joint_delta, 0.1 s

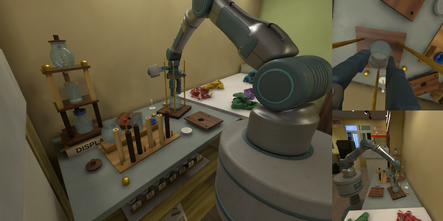R joints -5 48 79 5 54 -26, 676 77 137, -3 6 -100, -48 87 7, 44. Torso joints 197. Base. Camera -227 411 453, 87 -27 -41, -32 -95 -6

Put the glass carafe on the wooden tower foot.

R499504500500496501488 B500500500
